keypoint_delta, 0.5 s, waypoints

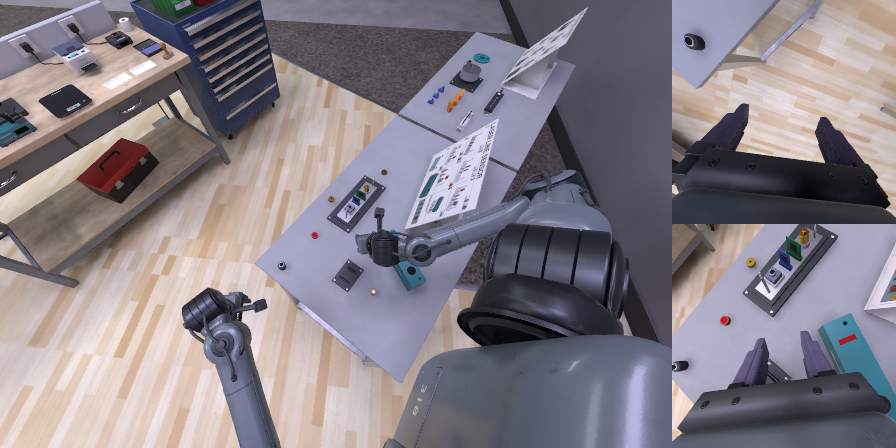R 98 761 359, -13 82 55, 98 2 19, 46. L -255 750 101, 3 100 3, 5 3 -100, 94. Base. Camera 897, 0 88 47, 100 0 0

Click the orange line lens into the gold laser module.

R563547397436480456405477519 L500500499 B500500500
